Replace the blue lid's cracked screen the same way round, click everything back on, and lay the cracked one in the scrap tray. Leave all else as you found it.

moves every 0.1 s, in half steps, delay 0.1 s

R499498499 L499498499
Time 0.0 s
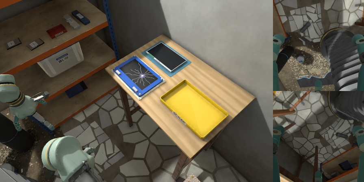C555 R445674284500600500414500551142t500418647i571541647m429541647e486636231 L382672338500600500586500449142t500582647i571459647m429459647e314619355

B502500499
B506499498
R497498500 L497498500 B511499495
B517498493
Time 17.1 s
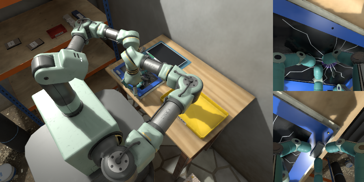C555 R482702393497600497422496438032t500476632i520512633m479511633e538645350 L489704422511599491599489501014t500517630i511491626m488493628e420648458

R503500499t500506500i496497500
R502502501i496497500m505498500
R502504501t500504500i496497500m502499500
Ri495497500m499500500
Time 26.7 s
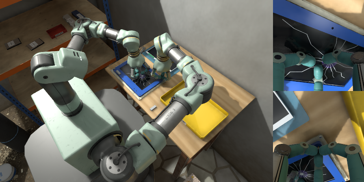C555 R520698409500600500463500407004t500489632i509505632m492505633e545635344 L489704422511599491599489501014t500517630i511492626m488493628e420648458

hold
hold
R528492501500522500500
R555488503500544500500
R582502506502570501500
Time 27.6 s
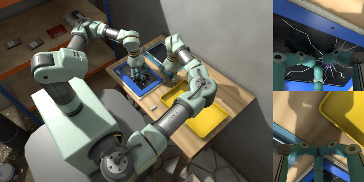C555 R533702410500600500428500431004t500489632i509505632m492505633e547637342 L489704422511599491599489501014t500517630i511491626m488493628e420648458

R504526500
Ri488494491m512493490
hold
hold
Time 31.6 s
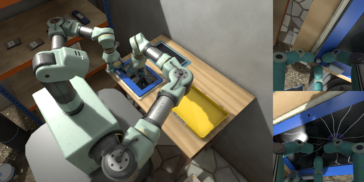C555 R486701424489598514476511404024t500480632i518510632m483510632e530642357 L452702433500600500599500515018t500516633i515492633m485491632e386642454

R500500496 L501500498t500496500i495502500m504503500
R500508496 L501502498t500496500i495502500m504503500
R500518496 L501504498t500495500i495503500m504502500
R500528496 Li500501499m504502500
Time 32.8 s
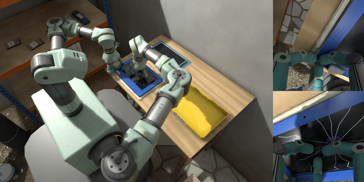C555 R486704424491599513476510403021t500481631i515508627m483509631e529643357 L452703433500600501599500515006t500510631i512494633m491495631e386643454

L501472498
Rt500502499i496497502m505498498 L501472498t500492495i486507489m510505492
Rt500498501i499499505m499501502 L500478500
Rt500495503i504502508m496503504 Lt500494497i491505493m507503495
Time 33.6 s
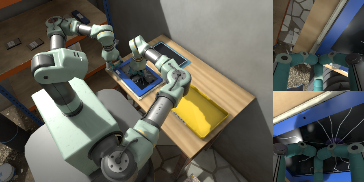C555 R486705424492599513476511403005t500486628i507503622m490506627e529644357 L452698433500600501599500515004t500510632i509494633m491495632e385641454

R497534497500500504500t500496504i508506509
Rm495503504
Ri509506508
Rt500496503m495503504
Ri509506508
R500534496
L502498501
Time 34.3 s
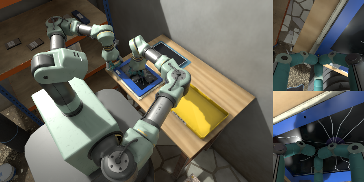C555 R486705424491599513476510403010t500484629i508503624m488507628e529644358 L452698433500600501599500515004t500510632i509494633m491495632e386641454

R500534496
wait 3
L505498504
L521492522
L546484545
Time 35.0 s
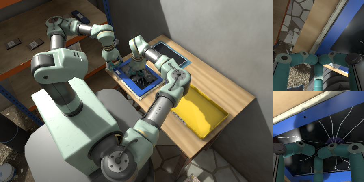C555 R486705424491599513476510403010t500484629i508503624m487507628e529644357 L452698433500600501599500515004t500510632i509494633m491495632e386641454

L575484575
L598488597
L612494611
L616498617t500494495m508504494
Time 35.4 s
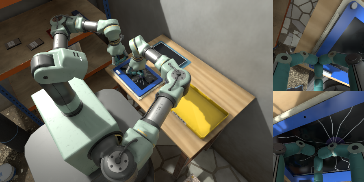C555 R486705424491599513476510403010t500484629i508503624m487507628e529644357 L461696442500600500599500515004t500510632i509494633m491495632e393640456

L618498618t500493494i490507492m509505493
L618498618t500492493i489507491m510506492
L619498619i488508491m511506492
L618502618
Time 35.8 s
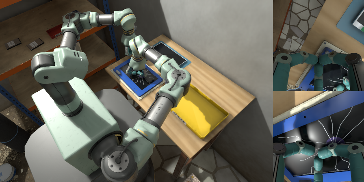C555 R486705424491599513476510403010t500484629i508503624m487507628e529644357 L479696460500600500599500515004t500510632i509494633m491495632e410639458

L607520607
L590540591
L559554561
L532558533
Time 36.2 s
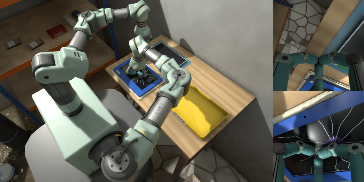C555 R486705424491599513476510403010t500484629i508503624m487507628e529644358 L495697476500600499599500515004t500510632i509495633m491496632e430639456

L512544512
Lt500492494i490506492m509504493
Lt500494496i492505494m508503495
hold
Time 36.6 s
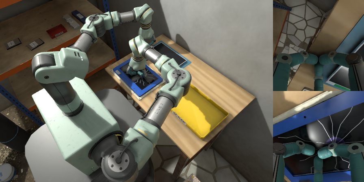C555 R486705424491599513476510403010t500484629i508503624m487507628e529644358 L501706482500600500599500515004t500510632i509495633m491496632e436643455

hold
Lt500494495
hold
Lt500497498i496503497m504502497
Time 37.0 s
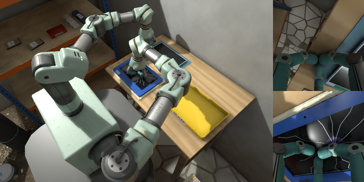C555 R486705424491599513476510403010t500484629i508503624m487507628e529644357 L501706482500600501599500515004t500510632i509495633m491496632e436643455

L500502500t500500501i499500500m501500500
Lt500502500i501499500m499499500
Lt500503500i503498500m497498500
Lt500505500i504498500m496498500
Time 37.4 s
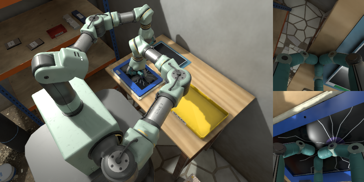C555 R486705424491599513476510403010t500484629i508503624m487507628e529644358 L501706482500600501599500515004t500510632i509494633m491495632e436643455

Lt500508500i508496500m493496500
L501486498500498500500t500511500i510495500m490494500
L501466498500496500500
L490446483500490500500
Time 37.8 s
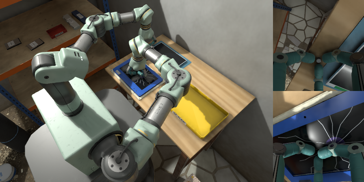C555 R486705424491599513476510403010t500484629i508503624m487507628e529644357 L501707482500600500599500515017t500517632i514492633m486493632e436644455

L466440456497482501500
L443448422497474501500
L420468395497470503500
L410484378499470502500
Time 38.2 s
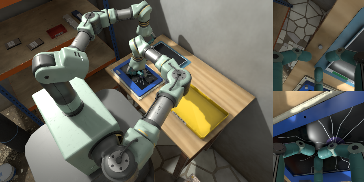C555 R486705424491599513476510403010t500484629i508503624m487507628e529644358 L497698477500600500597500522032t500524632i520488633m479488632e430639456

L404496371498470504500
L403500369498472504500
L403500369497472503500
L403500369497470503500
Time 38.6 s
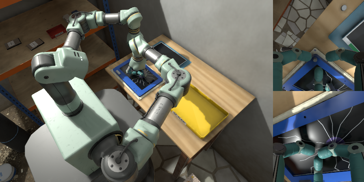C555 R486705424491599513476510403010t500484629i508503624m487507628e529644357 L483696458499600500593501538032t500524632i521488633m479488632e413640458

L403500369497470503500
L405502369497470503500
L408506373497470503500
L424516397497474503500
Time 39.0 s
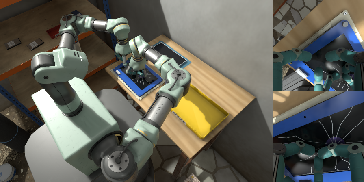C555 R486705424491599513476510403010t500484629i508503624m487507628e529644357 L468696438498600499586502552032t500524632i521488633m479488632e402642458

L450532432497480503500
L475536466
L492528488
L499514497500498500500
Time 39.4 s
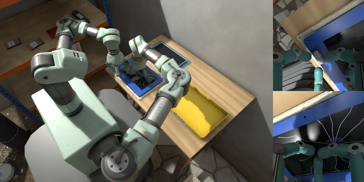C555 R486705424491599513476510403010t500483629i508503624m487507628e529644357 L458700425498600498579503562032t500524632i521488633m479488632e397646457

hold
hold
hold
L500500500t500495500i496502499m503501500
Lt500494500m504502500
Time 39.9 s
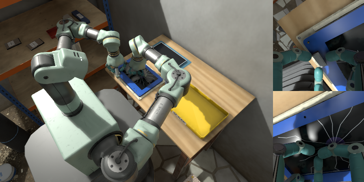C555 R486705424491599513476510403010t500483629i508503624m487507628e529644357 L458702424498600498578503562032t500524632i521488633m479488632e397647457

L500502500i496503500
Lt500496500i501500500m504502500
L503502499i501500500m499500500
Lt500500501
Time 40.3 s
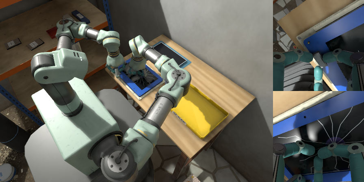C555 R486705424491599513476510403010t500483629i508503624m487507628e529644357 L458702424498600498578503562023t500518632i518489633m483490633e397647457

Lt500497498i492505496m507504496
Lt500492494i485509490m515509490
Lt500488491i481512486m519512486
Li485511489m514511489
Lt500486491i487512490m510512491
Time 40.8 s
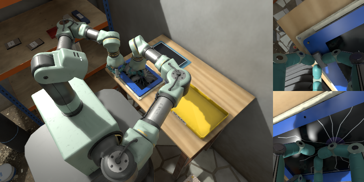C555 R486705424491599513476510403010t500483629i508503624m487507628e529644357 L458703424498600498578503562014t500516631i511490630m490490629e397647457

L502498501
L502496501i488512490m510512491
L502494501i488513489
L502490501
L502486501m509513491
L502482501
L502478501
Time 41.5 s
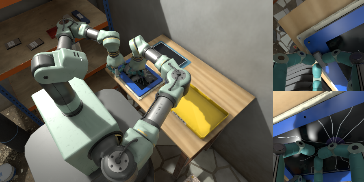C555 R486705424491599513476510403010t500484629i508503624m487507628e529644357 L457702424497600497578504562013t500516632i511491631m490491631e397647457

L502478501t500485489i489514488m509514489
L501482498
hold
hold
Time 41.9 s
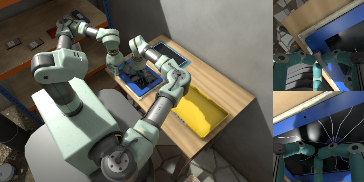C555 R486705424491599513476510403010t500483629i508503624m487507628e529644357 L458699424498600498578503562013t500517632i511491631m490491631e397645457

Lt500486489i490514488m508514490
L500498500
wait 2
L514490519500522500500i491513489m507513491
L528482542500546500500
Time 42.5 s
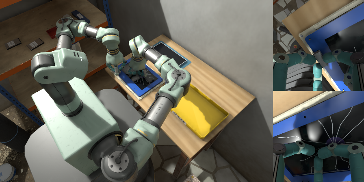C555 R486705424491599513476510403010t500483629i508503624m487507628e529644357 L458698424498600498578503562013t500518632i511492631m490492631e397645457

L548480572500570500500
L562486595499584497500
L571494610499592497500t500484489i492513490m506513492
L575498618499596497500
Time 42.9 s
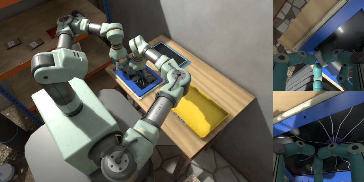C555 R486705424491599513476510403010t500483629i508503624m487507628e529644357 L463696433497600498593503537013t500518632i511492631m490492631e399642457

L576498620502598496500
L576498620502598496500t500484488i493514490m505514492
L576498620502598496500
L573502617502598496500
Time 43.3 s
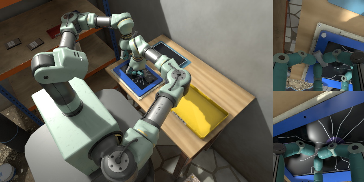C555 R486705424491599513476510403010t500483629i508503624m487507628e529644357 L475696451498600498599502486013t500518632i511492631m490492631e407639458

L564520600502598496500
L548542576503594497500i494514491m504514493
L530558547503576497500
L514560523503554499500
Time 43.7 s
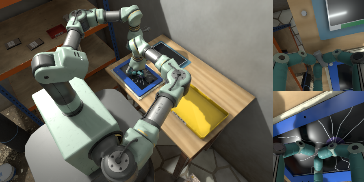C555 R486705424491599513476510403010t500483629i508503624m487507628e529644357 L486698468499600499579500439013t500518632i511492631m490492631e417637458

L505542509
L502522501
L501508498
hold
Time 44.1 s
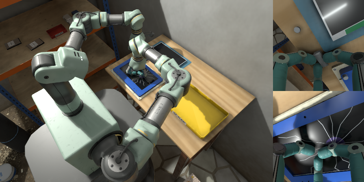C555 R486705424491599513476510403010t500483629i508503624m487507628e529644357 L487706471499600500563501422013t500518632i511493631m490493631e419640458

hold
hold
Lt500491494i496506496m503505497
L500500500t500499500i499500500m501500500
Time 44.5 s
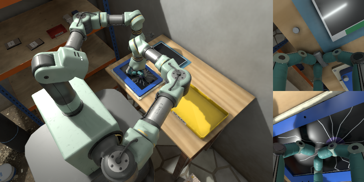C555 R486705424491599513476510403010t500483629i508503624m487507628e529644357 L487707471499600500562501422013t500518632i511492631m490492631e419640458

Lt500502500i501499500m499499500
Lt500503500i503499500m497499500
Lt500504500i504499500m496498500
L501498498t500504500i504498500m496498500
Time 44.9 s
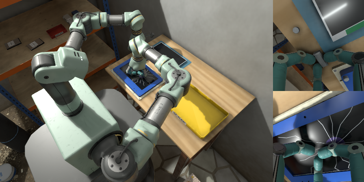C555 R486705424491599513476510403010t500483629i508503624m487507628e529644357 L487707471499600500563501422017t500521633i512491631m489491631e419640458

L501484498500496500500i504498500m495498500
L501470498500486500500t500500499i504498501m496499501
L499450497500466500500t500499500m496499501
L497444492500442500500i502500501
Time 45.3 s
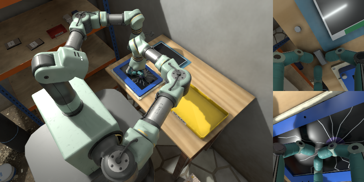C555 R486705424491599513476510403010t500483629i508503624m487507628e529644357 L487704471500600500565501424026t500523632i517489632m484489631e419640458

L492448477501426498500m498500501
L486462460501416498500i501500500
L480478444500412500500
L477492436498412499500
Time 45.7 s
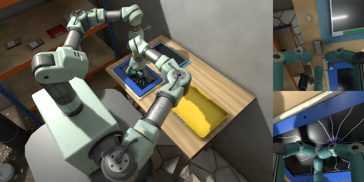C555 R486705424491599513476510403010t500483629i508503624m487507628e529644357 L486697467500600501589500454028t500523633i518489632m481489632e417637458

L478506439498412499500
L480518448498416499500
L486528466500432500500
L492534482500454500500
